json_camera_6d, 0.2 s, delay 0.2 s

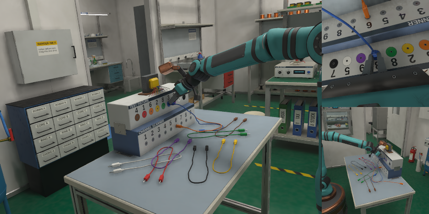R 56 -30 1268, -53 59 61, -59 26 -77, 12. Camera 481, -9 -96 -26
{"arm": {"position": [0.056, -0.030, 1.268], "rotation": [0.609, 0.765, -0.210, -0.589, 0.258, -0.766], "gripper": 0.012}}

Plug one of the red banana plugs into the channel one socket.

{"arm": {"position": [0.056, -0.029, 1.268], "rotation": [0.605, 0.770, -0.202, -0.589, 0.261, -0.765], "gripper": 0.024}}
